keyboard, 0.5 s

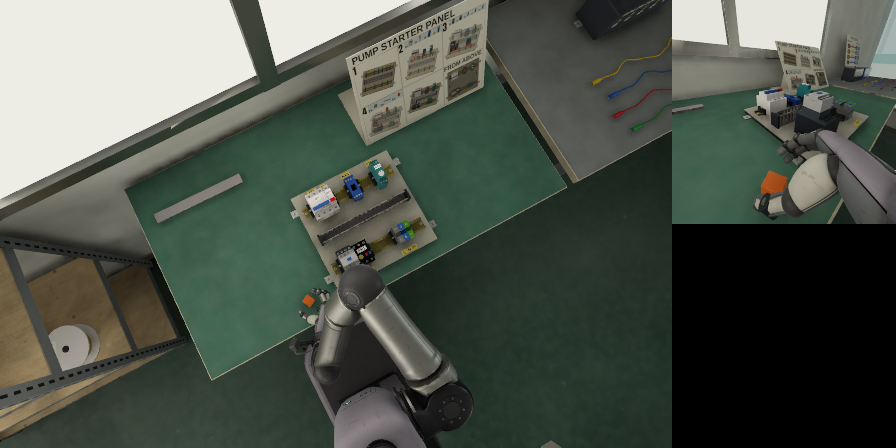R -72 1142 -27, -57 71 41, 59 0 81, 51, tips 13 7 105, 20 70 105, 5 70 105, -8 34 55. Base. Camera 1204, 0 99 16, 100 0 0

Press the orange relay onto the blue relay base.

> f23 x10 thumb 0 4 0 index 0 -2 0 middle 0 -2 0 ring 0 0 1
